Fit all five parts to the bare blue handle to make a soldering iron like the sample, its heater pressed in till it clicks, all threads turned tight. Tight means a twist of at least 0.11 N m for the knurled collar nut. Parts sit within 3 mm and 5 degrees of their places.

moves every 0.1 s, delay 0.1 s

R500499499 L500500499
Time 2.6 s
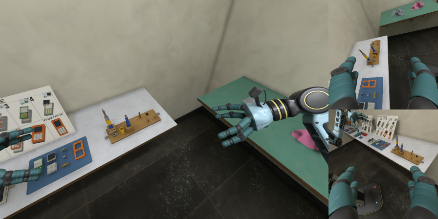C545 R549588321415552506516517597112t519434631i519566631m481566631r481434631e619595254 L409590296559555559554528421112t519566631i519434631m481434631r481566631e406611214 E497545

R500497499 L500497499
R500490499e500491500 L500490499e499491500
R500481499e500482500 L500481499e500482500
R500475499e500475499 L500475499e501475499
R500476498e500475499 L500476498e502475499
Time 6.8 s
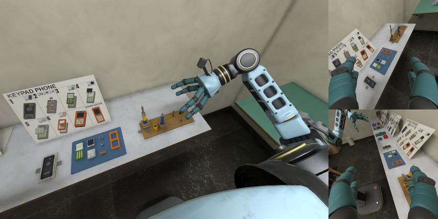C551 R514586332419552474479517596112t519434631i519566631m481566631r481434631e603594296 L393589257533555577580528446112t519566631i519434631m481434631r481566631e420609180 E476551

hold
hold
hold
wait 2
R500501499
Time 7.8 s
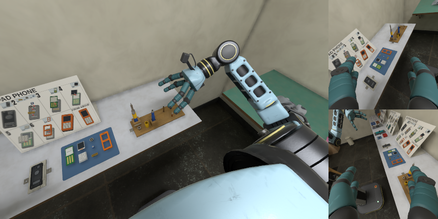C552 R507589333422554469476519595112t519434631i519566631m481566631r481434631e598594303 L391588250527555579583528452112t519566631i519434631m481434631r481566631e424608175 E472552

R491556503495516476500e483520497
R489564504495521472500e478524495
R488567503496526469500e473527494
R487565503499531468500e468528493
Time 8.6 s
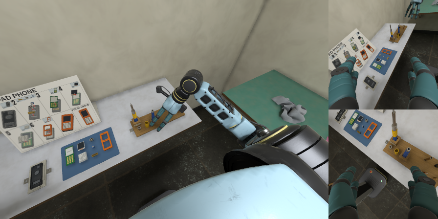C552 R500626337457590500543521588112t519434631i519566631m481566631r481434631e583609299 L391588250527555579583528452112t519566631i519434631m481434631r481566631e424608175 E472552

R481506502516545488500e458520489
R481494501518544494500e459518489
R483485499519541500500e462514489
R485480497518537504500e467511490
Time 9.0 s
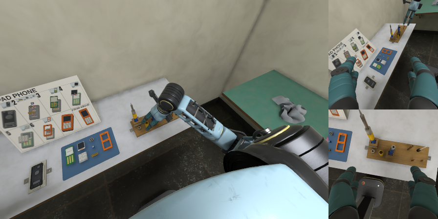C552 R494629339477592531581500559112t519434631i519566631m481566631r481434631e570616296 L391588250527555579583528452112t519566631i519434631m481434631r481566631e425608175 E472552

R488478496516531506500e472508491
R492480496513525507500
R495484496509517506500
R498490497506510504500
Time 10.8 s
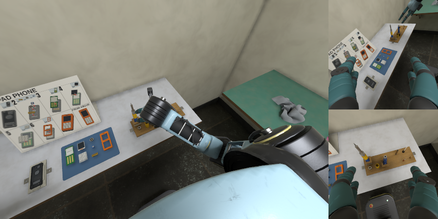C552 R490621338487582556597500523112t519434631i519566631m481566631r481434631e558620292 L391588250527555579583528452112t519566631i519434631m481434631r481566631e425608175 E472552

Rt500529505i500484505m500484505r500516505
Rt500529502i500484504m500484504r500516504
Rt500524499i500483503m500483503r500517503
Rt500515497i500485502m500483502r500517502
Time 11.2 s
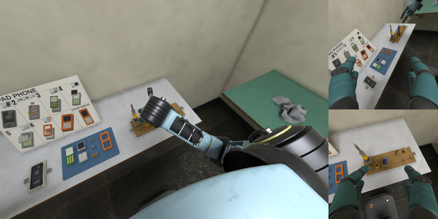C552 R490621338487582556597500523078t519460635i519554635m481554635r481446635e558620292 L391588250527555579583528452112t519566631i519434631m481434631r481566631e425608175 E472552

Rt500510497i500487501m500483501r500517501
Ri500490500m500485500r500516500
Ri500493499m500488499r500512499
Ri500494499m500491499r500509499
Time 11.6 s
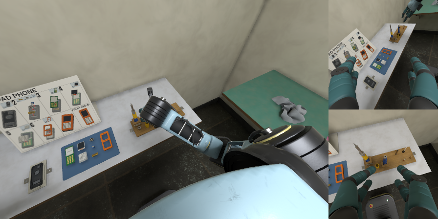C552 R490621338487582556597500523046t519477632i519538636m481535636r481465636e558620292 L391588250527555579583528452112t519566631i519434631m481434631r481566631e425608175 E472552

Ri500494498m500493498r500507498
Ri500494499m500494498r500506498
Ri500494498m500495498r500505498
Ri500494498m500495498r500505498
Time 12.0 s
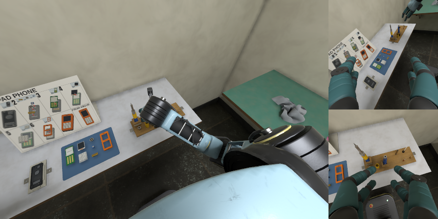C552 R490621338487582556597500523037t519477631i519530634m481524634r481476634e558620292 L391588250527555579583528452112t519566631i519434631m481434631r481566631e425608175 E472552

Ri500495498m500495498r500505498
Ri500495498m500496498r500504498
hold
hold
Ri500499499
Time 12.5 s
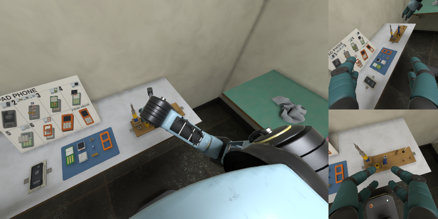C552 R490621338487582556597500523030t519477631i519523632m481519632r481481631e558620292 L391588250527555579583528452112t519566631i519434631m481434631r481566631e425608175 E472552

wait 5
R497510503499504500500
R492521507498509499500
R484536513497515499500
R479547518496519500500e469504488
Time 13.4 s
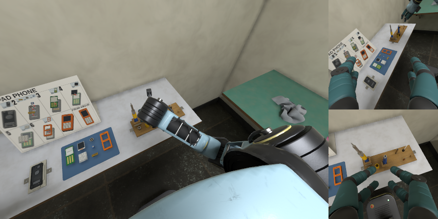C552 R488625339490583556599500517029t519477631i519523631m481519631r481482631e557620292 L391588250527555579583528452112t519566631i519434631m481434631r481566631e425608175 E472552

R476554521495522500500e458505478
R475558521495523501500e449503470
R476559519495522501500e449499472
R479558516496520501500
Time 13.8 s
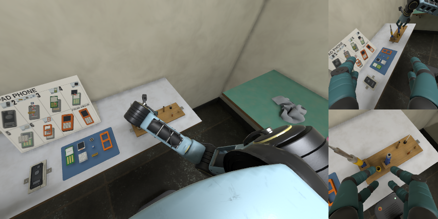C552 R481642346504586551600500493029t519477631i519523631m481519631r481482631e545621286 L391588250527555579583528452112t519566631i519434631m481434631r481566631e425608175 E472552

R485550511497515501500
R491539506499509501500
R496524503500505501500
hold
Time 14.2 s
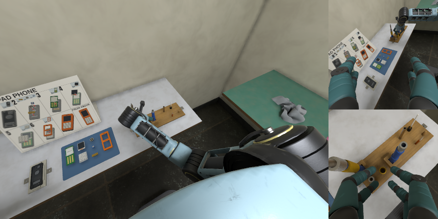C552 R476657350512587547597499477029t519477631i519523631m481519631r481482631e534619282 L392588250527555579583528452112t519566631i519434631m481434631r481566631e425608175 E472552

hold
hold
hold
R502507499
R502513499
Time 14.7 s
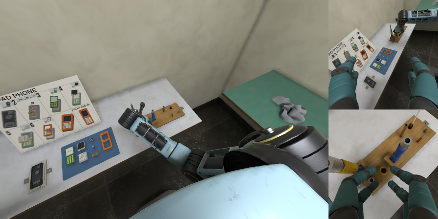C552 R476659350512587547597500476029t519477631i519523631m481519631r481482631e533619282 L392588250527555579583528452112t519566631i519434631m481434631r481566631e425608175 E472552

R503520499
R502522500
R502521500
R501518499
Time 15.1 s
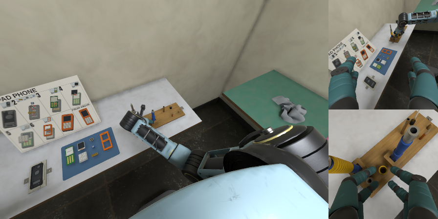C552 R476664350512587547597500476029t519477631i519523631m481519631r481482631e533620281 L392588250527555579583528452112t519566631i519434631m481434631r481566631e425608175 E472552

R501512499
hold
hold
hold
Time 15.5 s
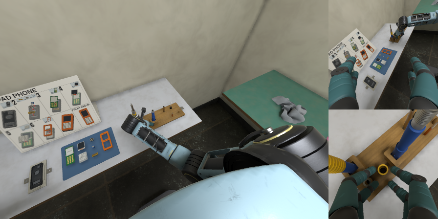C552 R476669350512587547597500476029t519477631i519523631m481519631r481482631e533620281 L392588250527555579583528452112t519566631i519434631m481434631r481566631e425608175 E472552

hold
Rt500506500i500491500
hold
hold
Ri500495500
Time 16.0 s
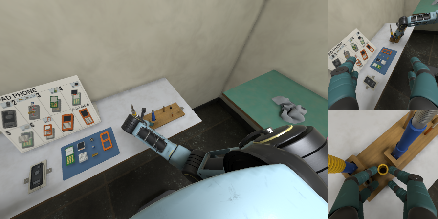C552 R476669350512587547597500476020t519482631i519517631m481519631r481482631e533620281 L392588250527555579583528452112t519566631i519434631m481434631r481566631e425608175 E472552

Rt500503499i500493499
Rt500505499i500491499
Rt500506498i500489497
Rt500507498i500488496
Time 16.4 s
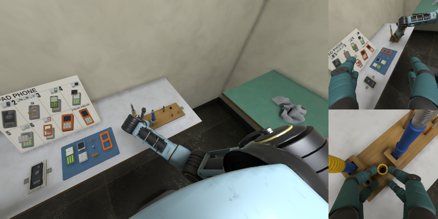C552 R476669350512587547597500476017t519482632i519515632m481519631r481482631e533620281 L392588250527555579583528452112t519566631i519434631m481434631r481566631e425608175 E472552

Rt500508497
Rt500509497i500489496
hold
hold
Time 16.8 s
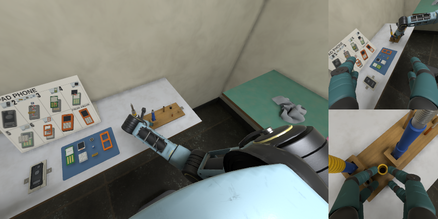C552 R476669350512587547597500476017t519483631i519515632m481519631r481482631e533620281 L392588250527555579583528452112t519566631i519434631m481434631r481566631e425608175 E472552

R502491500
R502481500500499500500
R504467501500496500500e506501503
R506457501500492500500e509502505
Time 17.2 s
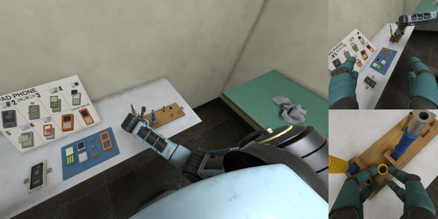C552 R476666350512587547597500476017t519483631i519516632m481519631r481482631e533620281 L392588250527555579583528452112t519566631i519434631m481434631r481566631e425608175 E472552

R509451503500486500500e514502507
R511449504500482499500e516502509
R513448504500480499500e516501511
R514449504500479499500e516500513
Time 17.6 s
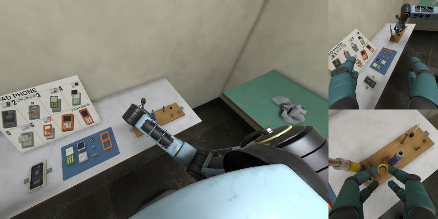C552 R478651351504587548600500491017t519483631i519516632m481519631r481482631e537620283 L392588250527555579583528452112t519566631i519434631m481434631r481566631e425609175 E472552

R516453505500479499500e517500514
R519459506500480499500
R522471508500482499500
R523484509500485499500
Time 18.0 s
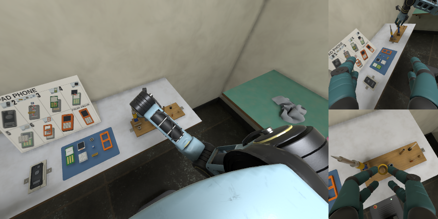C552 R483636353494587548599499514017t519483631i519516632m481519631r481482631e543621287 L391588250527555579583528452112t519566631i519434631m481434631r481566631e425608175 E472552

R519496510500489499500
R514503511
R508504508500497500500
hold
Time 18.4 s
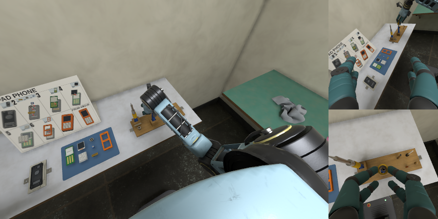C552 R488635356489588547597498525017t519483631i519516632m481519631r481482631e548621289 L391588250527555579583528452112t519566631i519434631m481434631r481566631e425608175 E472552

hold
hold
hold
R501505500
R501512500
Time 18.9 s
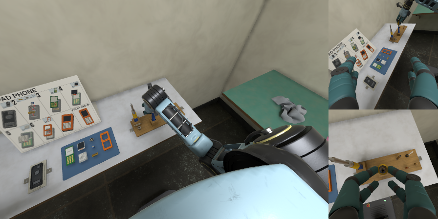C552 R489635357489587547597498526017t519483631i519516632m481519631r481482631e549621289 L391588250527555579583528452112t519566631i519434631m481434631r481566631e425608175 E472552

R501520500
R501525499
R501530499
R501532499e509502493
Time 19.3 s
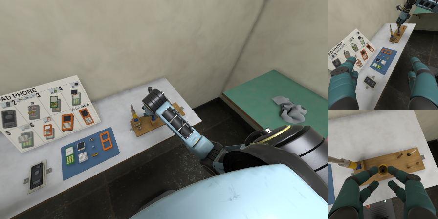C552 R488641357489588547597498526017t519483631i519516632m481519631r481482631e550621287 L391588250527555579583528452112t519566631i519434631m481434631r481566631e425608175 E472552

R501530499
R502525499
R502516499
hold
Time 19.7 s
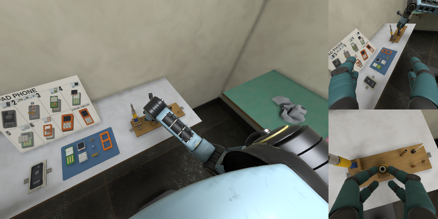C552 R488651357489588547597498526017t519483631i519516632m481519631r481482631e552622285 L391588250527555579583528452112t519566631i519434631m481434631r481566631e425608175 E472552

hold
hold
hold
Rt500490500i500509500m500501500r500499500
Rt500484500
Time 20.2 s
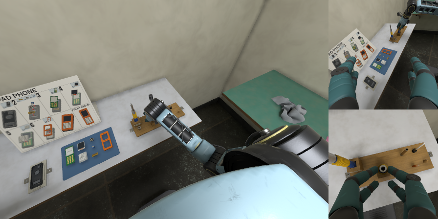C552 R488652357489587547597498526016t519483631i519516632m481519631r481482631e553622285 L391589250527555579583528452112t519566631i519434631m481434631r481566631e425608175 E472552

Rt500485499
Rt500491499i500509499
Rt500499500
Rt500503501i500504499
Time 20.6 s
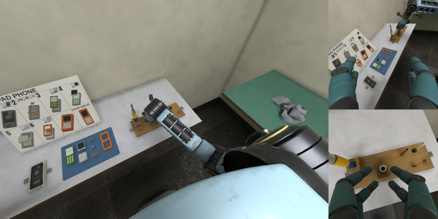C552 R488652357489587547597498526041t519467630i519525632m481519631r481481631e553622284 L391588250527555579583528452112t519566631i519434631m481434631r481566631e425608175 E472552

Rt500504501
hold
Rt500502500
hold
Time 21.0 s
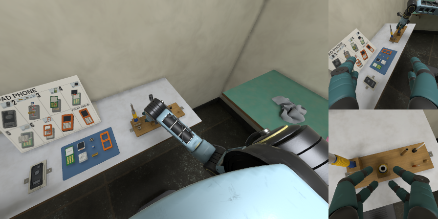C552 R488652357489587547597498526041t519471631i519529631m481519631r481481631e553622284 L391588250527555579583528452112t519566631i519434631m481434631r481566631e425608175 E472552

hold
R502490498
R503480497500499500500
R506470498
R510466501501498500500
R514471508501497500500
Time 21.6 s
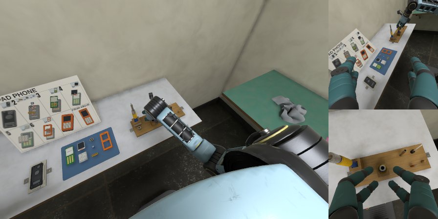C552 R489647356489587547596498526041t519472631i519529631m481519631r481481631e553622285 L391588250527555579583528452112t519566631i519434631m481434631r481566631e425608175 E472552

R519481516502495501500
R526495527502492501500e522496512
R533506536503490502500e529495512
R538514542503488502500e533493511
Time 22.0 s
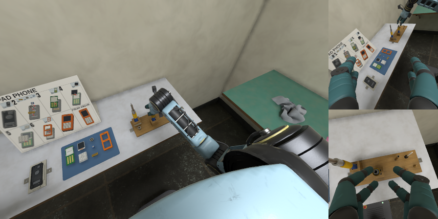C552 R494640360486587548595498531041t519472631i519529631m481519631r481481631e556621288 L391589250527555579583528452112t519566631i519434631m481434631r481566631e425608175 E472552

R540519544504488503500e533492510
R541521545504487503500
R539523546504488503500
R532523547504489503500
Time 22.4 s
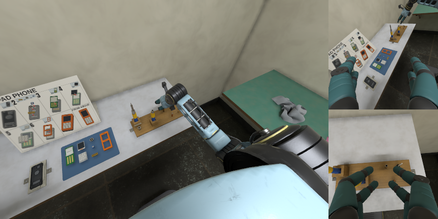C552 R503645372479585548591499542041t519472631i519529631m481519631r481481631e565619291 L391588250527555579583528452112t519566631i519434631m481434631r481566631e425608175 E472552

R523521546503491502500
R511517539503494502500
R502513530
hold
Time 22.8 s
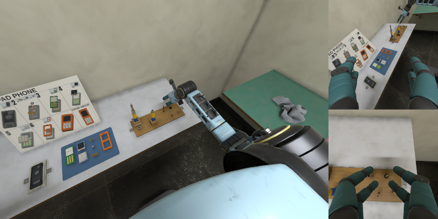C552 R512653389470583547585500553041t519472631i519529631m481520631r481481631e568615297 L391588250527555579583528452112t519566631i519434631m481434631r481566631e424608175 E472552

R498503508501499500500
hold
R500500500
hold
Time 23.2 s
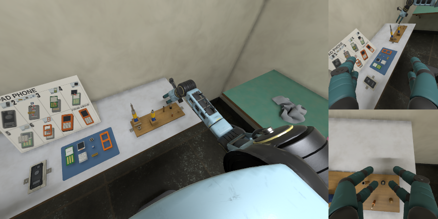C552 R512654393469582548584500555041t519472631i519529631m481520631r481481631e567614300 L391588250527555579583528452112t519566631i519434631m481434631r481566631e425608175 E472552

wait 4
R500500499
hold
hold
R500506500
R500513499
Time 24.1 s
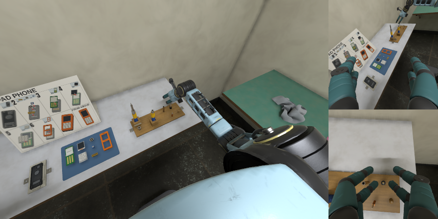C552 R512655393469582548584500555041t519472631i519529631m481520631r481481631e566615300 L391588250527555579583528452112t519566631i519434631m481434631r481566631e425608175 E472552

R501521499
R501525499
R501524499
R501519499
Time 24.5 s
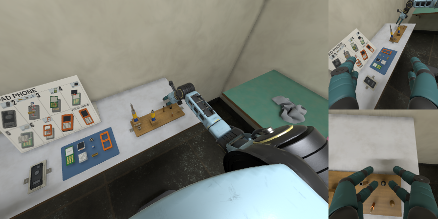C552 R512660393469582548584500555041t519472631i519529631m481520631r481481631e566615299 L391588250527555579583528452112t519566631i519434631m481434631r481566631e425608175 E472552

R501512499
hold
hold
hold
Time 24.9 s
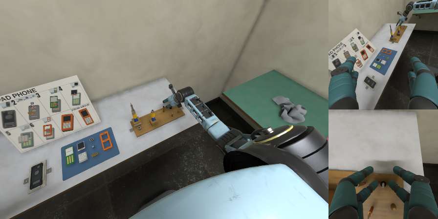C552 R512665393469582548584500555041t519472631i519529631m481520631r481481631e565615299 L391588250527555579583528452112t519566631i519434631m481434631r481566631e425608175 E472552

hold
Rm500495500r500505500
Rm500490497r500510497
Rm500490497r500510497
Rm500490497r500510497
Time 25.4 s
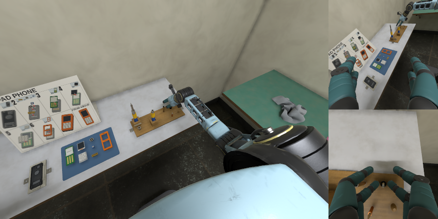C552 R512666393469582548584500555041t519472631i519529631m481516631r481485631e565615299 L391588250527555579583528452112t519566631i519434631m481434631r481566631e425608175 E472552

Rm500491496r500509496
Rm500491496r500509496
Rm500491496r500509496
Rm500491496r500509496
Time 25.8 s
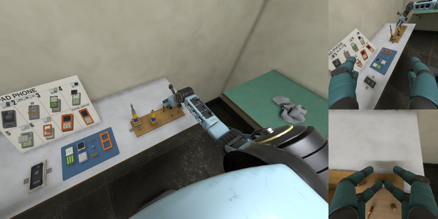C552 R512666393469582548584500555041t519472631i519529631m481508628r481492628e565615299 L391588250527555579583528452112t519566631i519434631m481434631r481566631e425608175 E472552

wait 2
R500490499
R500480499
R498467497
R494459493e506497503
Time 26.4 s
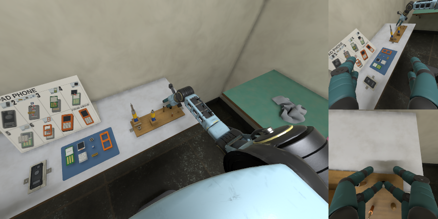C552 R512663393469582548584500555041t519472631i519529631m481508628r481492628e565615299 L391588250527555579583528452112t519566631i519434631m481434631r481566631e425608175 E472552

R487453485
R480450477
R474449471
R469450467499499500500
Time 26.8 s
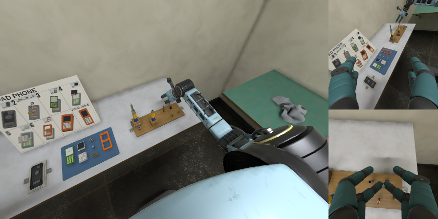C552 R508650389469582548584499554041t519472631i519529631m481508628r481492628e566615299 L391588250527555579583528452112t519566631i519434631m481434631r481566631e425608175 E472552

R465456462
R461464458500499500500
R459476456500499500500
R461486457e482506493
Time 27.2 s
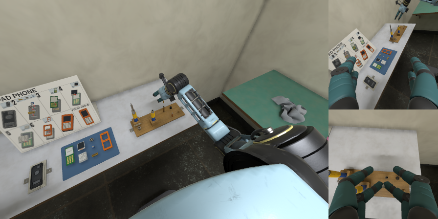C552 R498635378469582548583499555041t519472631i519529631m481508628r481492628e563616298 L391588250527555579583528452112t519566631i519434631m481434631r481566631e425608175 E472552

R467494464e485505494
R476497473
R486499484
R494499492500499500500
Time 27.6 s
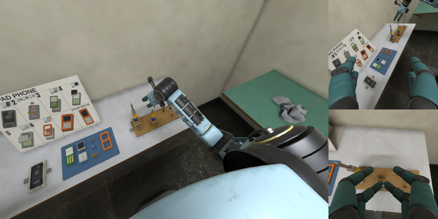C552 R488632367469582548583499555041t519472631i519529631m481508628r481492628e558618296 L391588250527555579583528452112t519566631i519434631m481434631r481566631e425608175 E472552

R498500496
hold
hold
hold
